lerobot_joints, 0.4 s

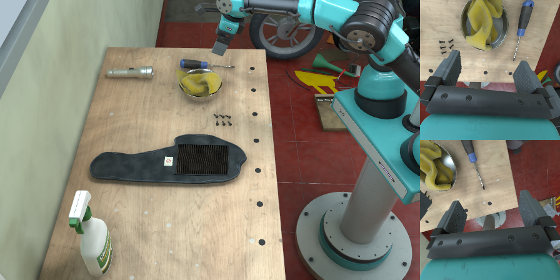R joints 25 2 111 152 -40 18, 467 -462 1097, 30 -17 -94, -49 -87 0, 94. L joints -44 57 59 157 -60 25, 576 -330 1091, 30 -15 -94, -44 -90 1, 94. Camera 988 771 1939, -21 -63 -75, -95 32 0
{"right_j1.pos": 25.4, "right_j2.pos": 2.4, "right_j3.pos": 111.2, "right_j4.pos": 151.9, "right_j5.pos": -39.8, "right_j6.pos": 18.1, "right_grip.pos": 100, "left_j1.pos": -43.7, "left_j2.pos": 57.2, "left_j3.pos": 58.8, "left_j4.pos": 157.3, "left_j5.pos": -60.5, "left_j6.pos": 25.3, "left_grip.pos": 100}

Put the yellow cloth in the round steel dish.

{"done": true}
